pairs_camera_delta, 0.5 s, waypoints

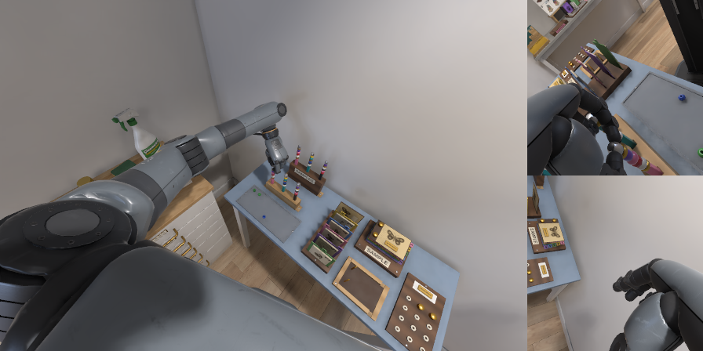R 708 230 73, 1 80 60, 13 -59 80, 96, tips 17 -13 122, 29 106 123, 6 107 125, -18 107 121. L 45 -30 776, 1 60 80, -53 -68 51, 1, tips 17 -33 107, 25 -57 109, 6 -45 64, -13 -42 57. Base. Head 22 53. Camera 1559, 0 -60 -80

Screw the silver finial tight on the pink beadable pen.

R: position x=+0 y=+0 z=+0 thumb thumb_x=+0 thumb_y=+0 thumb_z=+0 index index_x=+0 index_y=+0 index_z=+0 middle middle_x=+0 middle_y=+0 middle_z=+0 ring ring_x=+0 ring_y=+0 ring_z=+0 | L: position x=+1 y=-4 z=+3 rotation rx=-0.1 ry=-8.1 rz=-10.8 grip=+3 thumb thumb_x=+0 thumb_y=+3 thumb_z=+0 index index_x=+0 index_y=-3 index_z=+0 middle middle_x=+0 middle_y=+0 middle_z=+0 ring ring_x=+0 ring_y=+1 ring_z=+0 | base forward=+0 left=+0 turn_left=+0.0 | head pan=-0.1 tilt=+0.0
